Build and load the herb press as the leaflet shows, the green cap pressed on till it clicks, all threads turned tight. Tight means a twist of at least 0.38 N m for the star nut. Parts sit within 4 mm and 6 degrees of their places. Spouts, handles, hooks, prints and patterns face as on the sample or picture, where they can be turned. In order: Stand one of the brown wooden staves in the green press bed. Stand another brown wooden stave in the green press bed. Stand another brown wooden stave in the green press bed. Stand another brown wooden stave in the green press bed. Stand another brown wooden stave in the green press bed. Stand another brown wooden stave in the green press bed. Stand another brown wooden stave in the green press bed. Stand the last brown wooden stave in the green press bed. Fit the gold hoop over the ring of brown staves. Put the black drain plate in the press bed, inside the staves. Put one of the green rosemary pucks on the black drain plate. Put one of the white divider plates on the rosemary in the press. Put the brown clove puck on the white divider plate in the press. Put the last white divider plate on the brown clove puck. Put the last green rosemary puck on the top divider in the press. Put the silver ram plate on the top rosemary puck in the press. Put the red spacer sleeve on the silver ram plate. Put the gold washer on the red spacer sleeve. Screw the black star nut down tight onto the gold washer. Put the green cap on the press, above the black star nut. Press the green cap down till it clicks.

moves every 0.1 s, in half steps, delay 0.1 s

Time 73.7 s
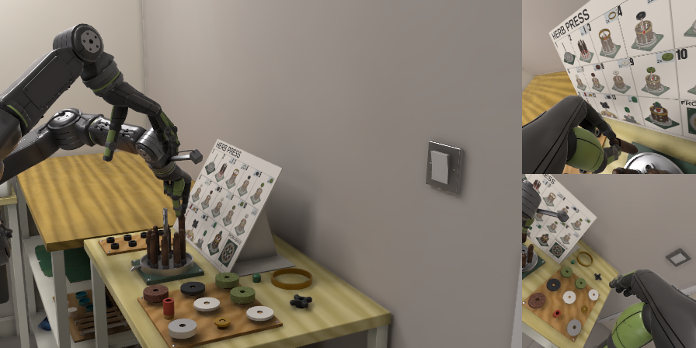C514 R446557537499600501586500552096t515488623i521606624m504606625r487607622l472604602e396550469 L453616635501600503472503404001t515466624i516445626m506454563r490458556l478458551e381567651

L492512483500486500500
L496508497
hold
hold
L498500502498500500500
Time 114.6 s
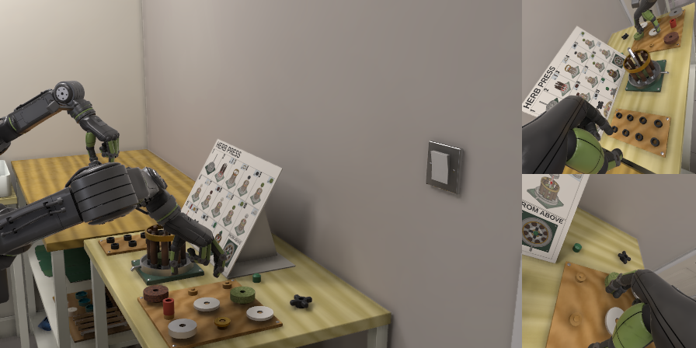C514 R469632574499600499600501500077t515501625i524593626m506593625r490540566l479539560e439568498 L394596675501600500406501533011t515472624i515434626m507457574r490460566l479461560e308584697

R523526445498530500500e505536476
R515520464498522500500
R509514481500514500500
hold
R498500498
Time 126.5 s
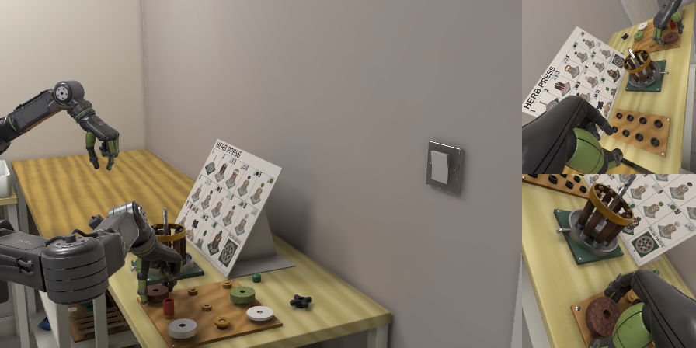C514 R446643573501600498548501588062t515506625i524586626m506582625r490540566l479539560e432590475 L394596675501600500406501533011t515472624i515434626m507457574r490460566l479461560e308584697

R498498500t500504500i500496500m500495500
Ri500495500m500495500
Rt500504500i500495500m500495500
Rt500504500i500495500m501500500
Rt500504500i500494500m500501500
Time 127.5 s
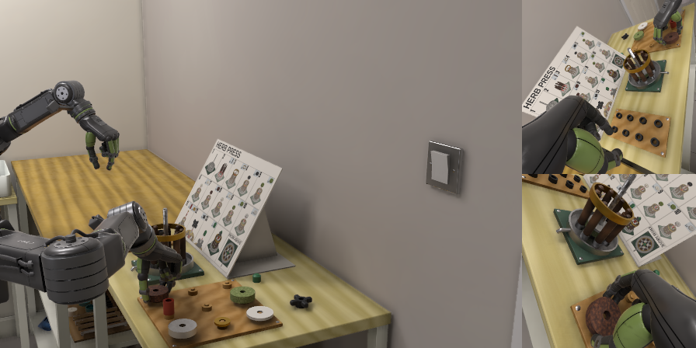C514 R446643573501600498548501588048t515513624i524578625m506575625r490540564l479539558e432590475 L394596675501600500406501533011t515472624i515434626m507457574r490460566l479461560e308584697

R499454522t500510499r500500497l501501497e512472518
R498440544502502500500e524458546
R498434564500504500500r500500497l500500498e532446563
R498430576500504500500t500511499r500500497l500500498e532440577
R500426581
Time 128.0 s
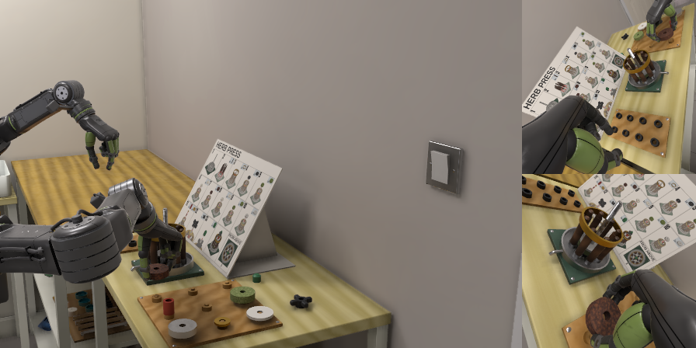C514 R446631581500600499549501587047t516513624i524577625m506574625r490540560l479540554e437582483 L394596675501600500406501533011t515472624i515434626m507457574r490460566l479461560e308584697

R498426580500504500500
R498428578r499501498l500501499
R498428578502504498500
R498426578502504498500
R498432576500504500500r500502499l500501499e493452582
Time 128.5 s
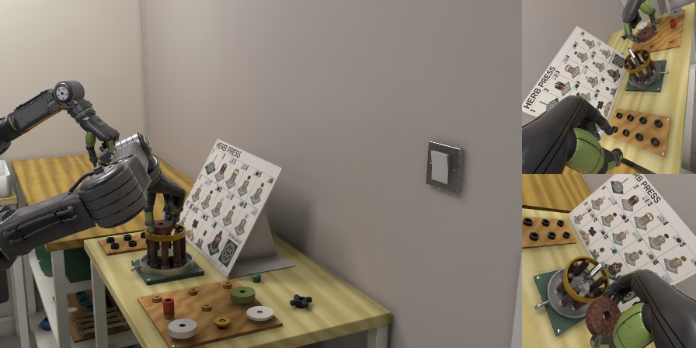C514 R445612603500600498552501585047t516513624i524577625m506574625r490541557l479541552e442568505 L394596675501600500406501533011t515472624i515434626m507457574r490460566l479461560e308584697

R496456574500504500500
R497482566500504498500
R499508538
R500520512502502500500
R500516498
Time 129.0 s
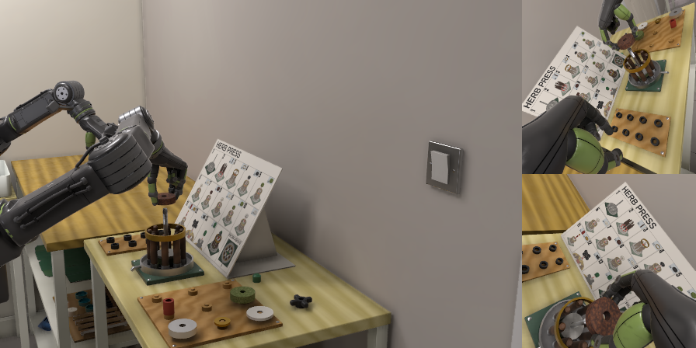C514 R444603621501600498555502584047t516513624i524577625m506574625r490542556l478542551e441560524 L394596675501600500406501533011t515472624i515434626m507457574r490460566l479461560e308584697

hold
hold
hold
hold
hold
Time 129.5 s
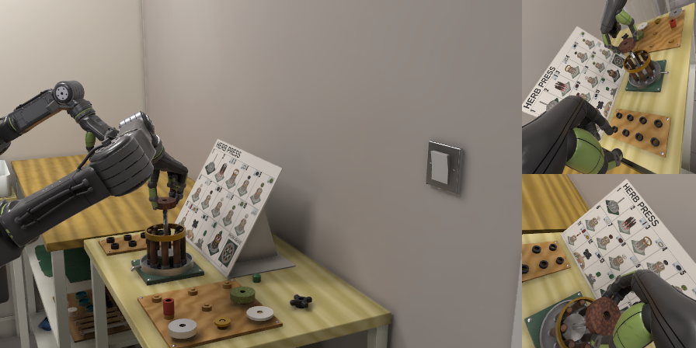C514 R445605621500600499555501583047t516513624i524577625m506574625r490542556l478542551e441561524 L394596675501600500406501533011t515472624i515434626m507457574r490460566l479461560e308584697

R501498494
hold
hold
hold
R498502500498500498500
R498506500496500497500
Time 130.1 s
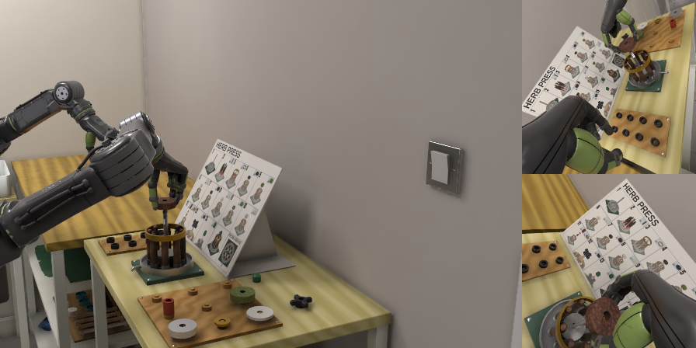C514 R445605621500600499555501583047t516513624i524577625m506574625r490542556l478542551e441561524 L394596675501600500406501533011t515472624i515434626m507457574r490460566l479461560e308584697

R498508500
R498512500
R498524498
R500534498
R501542496
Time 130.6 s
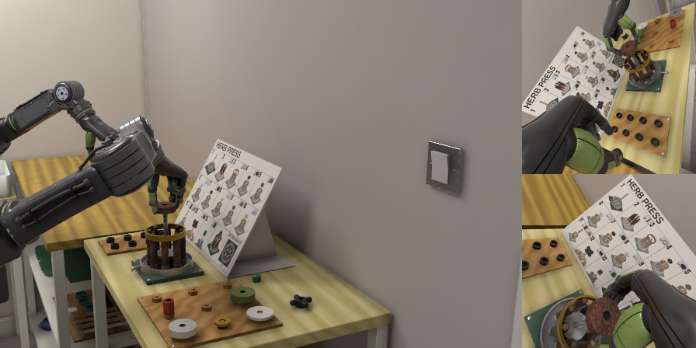C514 R444609621501600497555502583047t516513624i524577625m506574625r490542556l478542551e442562525 L394596675501600500406501533011t515472624i515434626m507457574r490460566l479461560e308584697

R499544496
R498536498e504506503
R498526498e502502502
R498514498e502504502
hold
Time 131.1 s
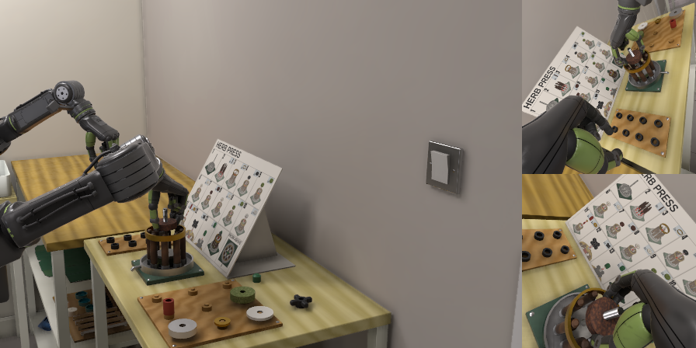C514 R445620621502600497555502583047t516513624i524577625m506574625r490542556l478542551e443565526 L394596675501600500406501533011t515472624i515434626m507457574r490460566l479461560e308584697

hold
hold
Rt500505500i500498500m500497500
Rt499500500i500499500m500499500
Rt500498500i500502500m500502500
R501496496t500496500i500504500m500504500
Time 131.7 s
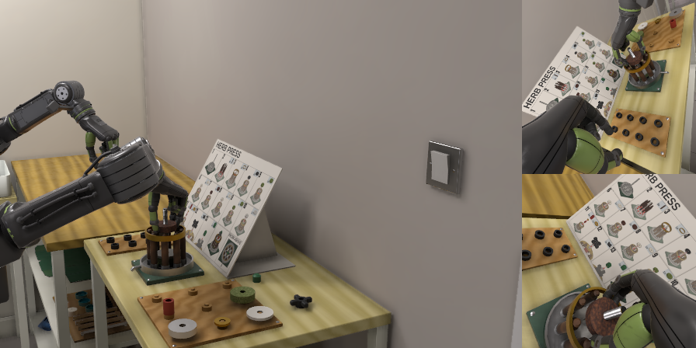C514 R445620621501600497555502583049t515512624i524577625m506574625r490542556l478542551e443565526 L394596675501600500406501533011t515472624i515434626m507457574r490460566l479461560e308584697

R501488496t500491500i500511500m500514500r500499502l500499501
R503478494t500487500i500514500m500517500r500497503l500499504
R515480478500506500500t500492500r500499506l500499503
R534488456500510500500t500497500r500499504l501499505
R551502434502512500500r500500503l500500503
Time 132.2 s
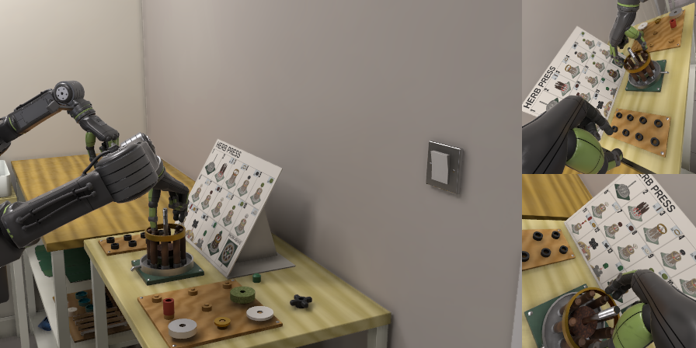C514 R446617620501600497557502582077t515500624i524591625m506592626r490540560l478540554e443565524 L394596675501600500406501533011t515472624i515434626m507457574r490460566l479461560e308584697

R560512423502512500500t500501500r500500502l500500503
R563518419500512500500r500500502l500500502
R563520421500512500500r500500502e495524433
R563520421500514500500r500500502e490522434
R563518421500514500500r500500502
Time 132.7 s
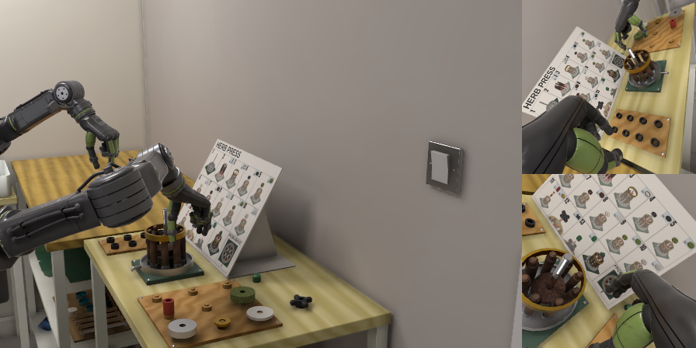C514 R462621601501600498566501575077t515501624i524593625m506593625r490540564l478540558e443571506 L394596675501600500406501533011t515472624i515434626m507457574r490460566l479461560e308584697

R563518421500512498500l501499501
R563518421500512498500
R563518419500514500500
R563518421500514500500
R563518421500512500500e483520459
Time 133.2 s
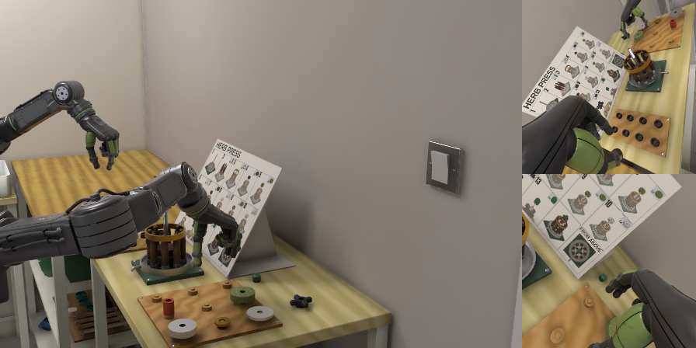C514 R480626580501600498574501567077t515501624i524593625m506593625r490540566l479539560e440579490 L394596675501600500406501533011t515472624i515434626m507457574r490460566l479461560e308584697

R563518421500512500500
R561518421500514498500
R559522421500514498500
R553526430500514498500
R544530443500512500500
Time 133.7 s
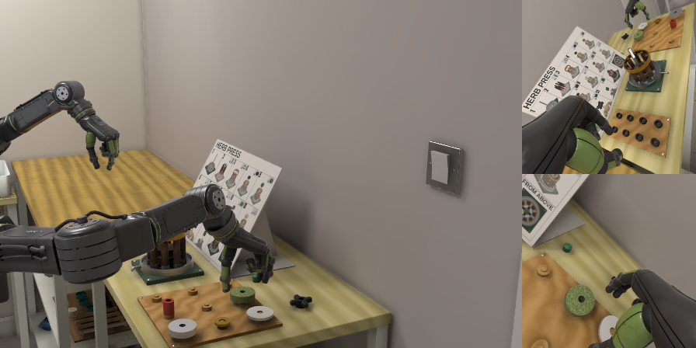C514 R497632559500600499582500557077t515501624i524593625m506593625r490540566l479539560e436586480 L394596675501600500406501533011t515472624i515434626m507457574r490460566l479461560e308584697

R527530465500508500500
R510524485500506500500
R501512496
hold
hold
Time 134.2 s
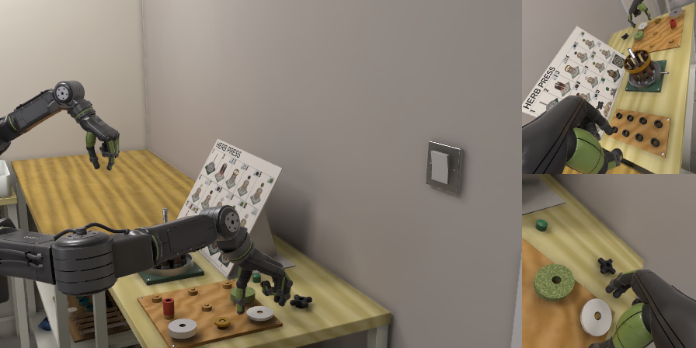C514 R504639551500600499586501551077t515501624i524593625m506593625r490540566l479539560e435589478 L394596675501600500406500533011t515472624i515434626m507457574r490460566l479461560e308584697

hold
hold
hold
R498496502
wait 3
R498508502t500505500i500494500m500495500
R498518502
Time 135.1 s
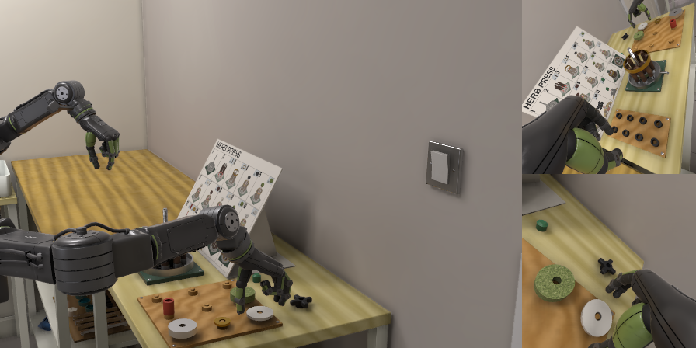C514 R504639552500600499586500551077t515501624i524593625m506593625r490540566l479539560e435589479 L394596675501600500406501533011t515472624i515434626m507457574r490460566l479461560e308584697

R498522502t500505500i500494500m500495500
R500516502t500504500i500494500m500495500
R498510500t500504500i500494500m500495500
R498506498t500504500i500494500m500495500
Rt500504500i500495500m500495500
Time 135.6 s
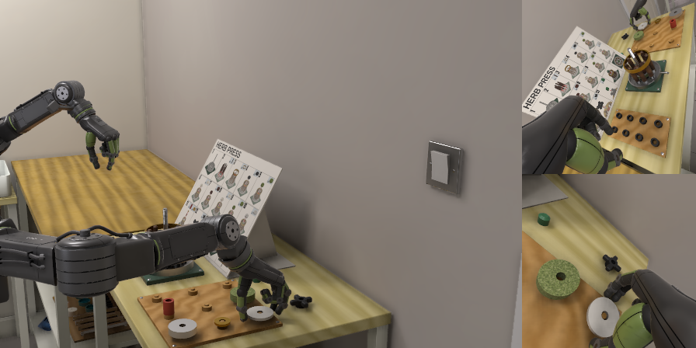C514 R504644552500600499586501551060t515508624i524582625m506584625r490540566l479539560e436590479 L394596675501600500406500533011t515472624i515434626m507457574r490460566l479461560e308584697

Rt500504500i500495500m500495500
Rt500504500i500495500m500495500
Rt500504500i500495500m500495500
Rt500499500i500501500m500495500
Rm500495500
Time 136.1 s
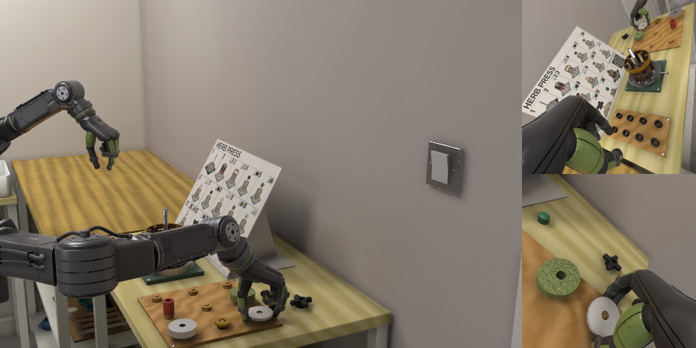C514 R504644552500600499586501551050t515512625i524576625m506577625r490540566l479539560e436590479 L394596675501600500406500533011t515472624i515434626m507457574r490460566l479461560e308584697

Rm500495500
Rt500506500i499497500m500499499
R498494500t500511499i499494499m500497498r500501498l500500498
R498486500t501515498i499492499m500495498r500500497e498490500
R496474503500498498500m500493498r500500497l501500497
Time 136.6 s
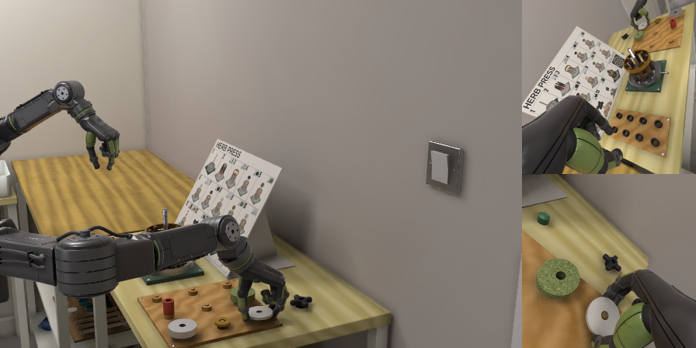C514 R504644552500600499586500551048t515513624i523576625m506575625r490540565l479539558e436590479 L394596675501600500406500533011t515472624i515434626m507457574r490460566l479461560e308584697

R481464520500494498500i500492499m500492498r500500497
R465458540500492500500t500513499r500500497l501501497
R448454560500490500500m500493499r500500497
R438454573500488500500
R436456576500486500500m500494499r500500497l500500498e512470530
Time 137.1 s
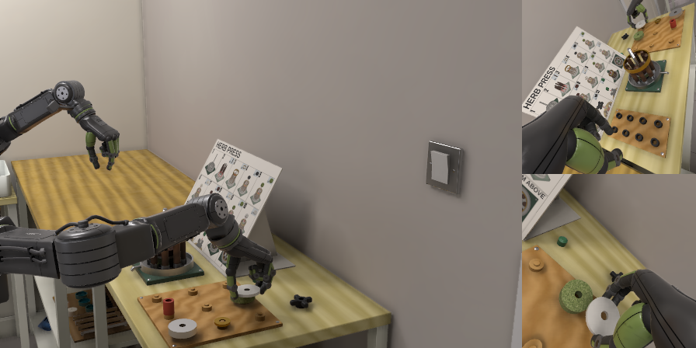C514 R496634561501600499582500557047t515513624i524575625m506573625r490540560l479540555e436586480 L394596675501600500406500533011t515472624i515434626m507457574r490460566l479461560e308584697

R436458576500486502500
R436458574500488502500
R436456574500488500500i499494499r499501498l500501498
R436458572500488500500
R436458572500486500500e510462548
